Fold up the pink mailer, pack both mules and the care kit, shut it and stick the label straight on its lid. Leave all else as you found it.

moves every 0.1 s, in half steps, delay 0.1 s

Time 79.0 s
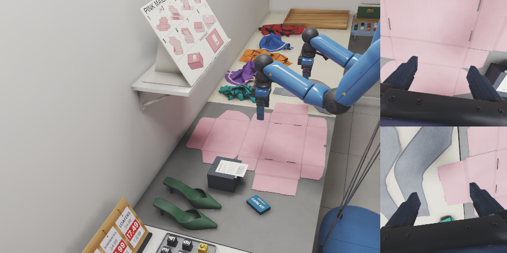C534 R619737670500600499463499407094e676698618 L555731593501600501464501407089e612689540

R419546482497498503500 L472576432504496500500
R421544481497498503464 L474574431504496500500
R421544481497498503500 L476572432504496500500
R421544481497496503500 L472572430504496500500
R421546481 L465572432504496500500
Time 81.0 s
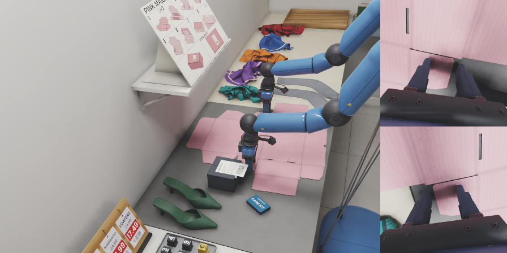C534 R571773659498600492468492406049e640685632 L537773559503600508468508406049e606690526

R495504485 L505504513
R498504488497498501500 L501502507503500499500
R497498490 L501496507
R497490490 L501488507
R496474488 L504474510
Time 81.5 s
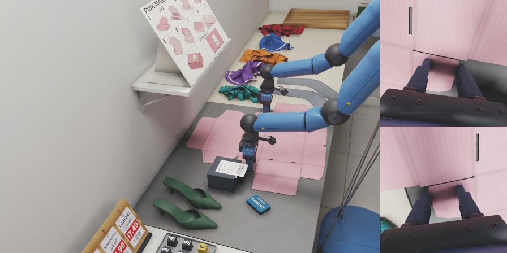C534 R571773657497600493468493405050e640686631 L537772561502600507468508405050e607690527

R496462483 L507462514
R495454474 L510454523
R494454472495500502500 L509454525505502498500
R500478494485500505500 L502476505513502495500
R507508520480500507500 L493506480520500493500
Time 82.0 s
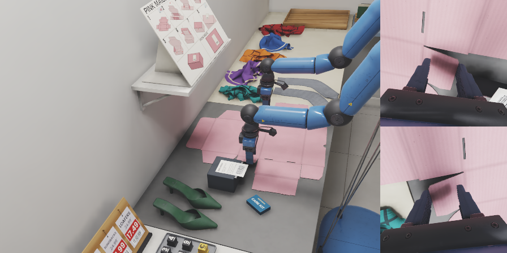C534 R570762655497600493468493406049e643688628 L538762563502600507468508406050e609691527

R506538526485500505500 L489538474515500495500
R504556517 L494556482507500499500
R500538496492500503500 L503538503508500497500
R496506479487500505500 L507506520512500496500
R494478478490500503500 L508478523510500497500
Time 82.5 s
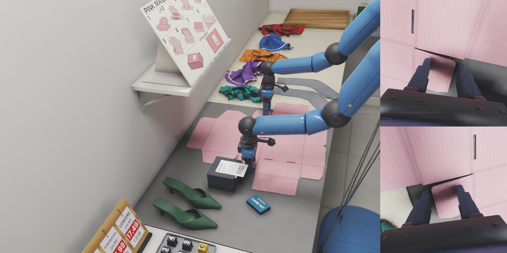C534 R570771657493598480469479407048e641685634 L537771561507598520468521408049e606690524

R494464478 L511462522
R491458468 L513458531
R489460459 L515460538503500499500
R485464453 L516462545
R483468447 L518468551
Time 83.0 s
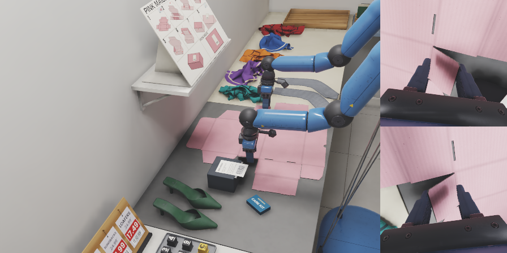C534 R568761650492597478469477408049e644688629 L540761567508597523469524408049e609691525

R480478438503500499500 L523478561497500501500
R479490431505500498500 L524490568495500502500
R478506428 L524506573
R477522430 L523522570
R479540442 L520538558500500500500
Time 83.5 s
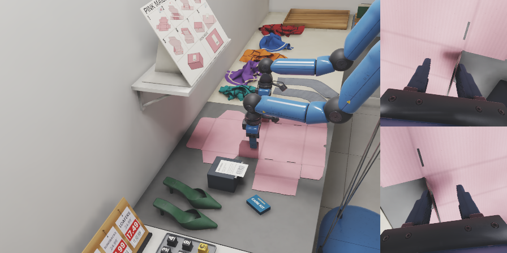C534 R563758634493598480468479407048e642688623 L545758583507598520469521407049e610690531

R484550455 L516550545
R491548470 L509550530
R495540485 L505540515
R499524493 L502522505
R503506499 L503506499
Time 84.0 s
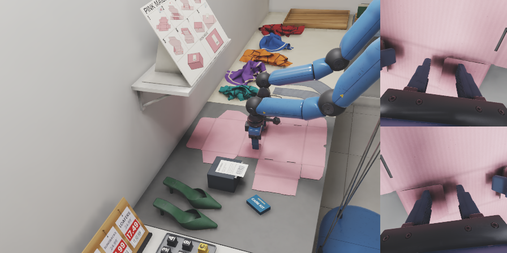C534 R559770624494598480468479407048e637686621 L549769594507598520469521407049e606687538

R520482504500498500500 L515478485
R541450510 L526448468498500499500
R564444522503500499500 L538444444496500500500
R588458534505500498500 L550458421496500500500
R594476549505500498500 L546476404495500502500
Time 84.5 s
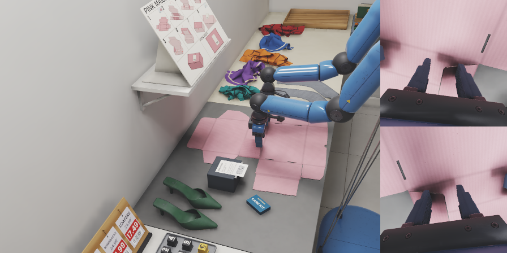C534 R567762626494598482469481407048e648691619 L553762588506598518468519407049e615692531

R586488563505500498500 L530490396495500502500
R577498577506500496500 L512500392494500500500
R567504586506500496500 L501504392494500500500
R558508591505500498500 L493506391493500501500
R555508592505500498500 L488508391
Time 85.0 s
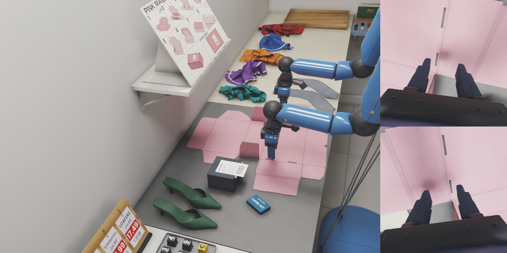C534 R589759644495599487469486406048e665697620 L560759560505599514468515406049e630698518

R555512592505500498500 L488510393495500502500
R555516594505500498500 L488516393495500502500
R549528591505500498500 L485530399495500502500
R541544584 L482544406496500500500
R526536558503500499500 L487536436
